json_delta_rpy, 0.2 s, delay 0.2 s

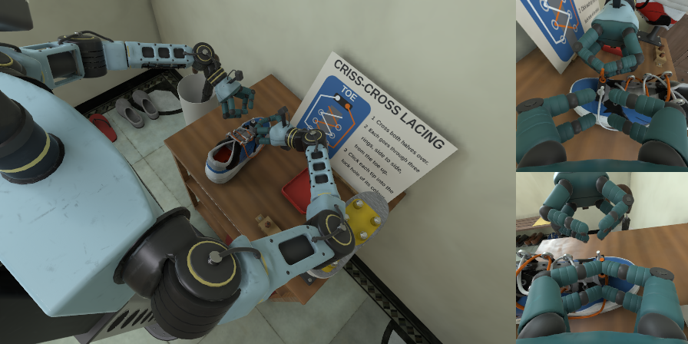R 532 -6 83, 4 88 -48, 98 -13 -15, 0, tips 19 -5 109, 19 6 109, -19 5 109, -19 -5 109. L 530 42 98, 2 -84 -54, -98 -12 15, 14, tips 19 15 109, 19 -15 109, -19 -15 109, -19 15 109. Base. Camera 87 -280 820, 38 21 -90, 63 -77 9

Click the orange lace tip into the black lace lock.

{"right": {"position": {"x": 0.4, "y": -0.9, "z": -1.3}}, "left": {"grip": 0.13}}
